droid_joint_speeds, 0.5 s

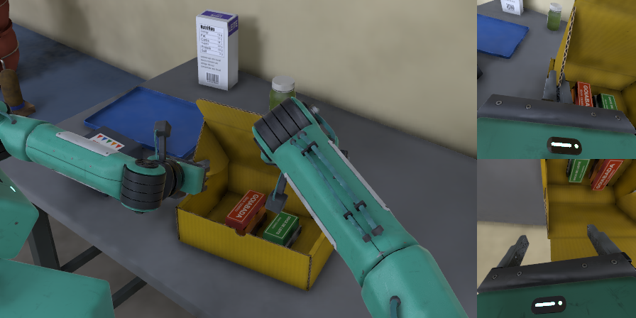R joints 20 123 15 127 104 -67 43, 452 -387 270, 69 -9 -72, 4 99 -10, 103. L joints 101 2 -86 109 -146 95 93, 560 -157 151, 91 -20 -37, -21 -98 2, 3. Torso joints 570. Base. Camera -353 -478 838, 79 21 -57, 26 -97 0

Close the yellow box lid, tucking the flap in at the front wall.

[-0.70, 0.34, 0.63, -0.93, 0.83, -0.57, -1.80, 0.06, 0.00, 0.00, 0.00, 0.00, 0.00, 0.00, 0.00, 1.00, 0.000, 0.000, 0.000, 0.000]
